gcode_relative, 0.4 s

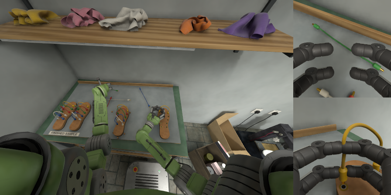R 518 -77 84, 87 -49 -3, -49 -87 0, 0, tips 19 -4 129, 18 5 129, -18 11 129, -18 -10 127. L 678 410 121, 74 34 -57, 42 -91 0, 21, tips 19 18 131, 18 -19 130, -18 -18 130, -18 19 130. Base. Camera 108 6 727, 62 4 -78, 6 -100 0

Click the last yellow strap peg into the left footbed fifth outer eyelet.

T1 G91 G1 X1.2 Y-1.5 Z-9.5
T2 G91 G1 X0.0 Y0.0 Z0.0 A0.0 B0.0 C0.0 S21.5
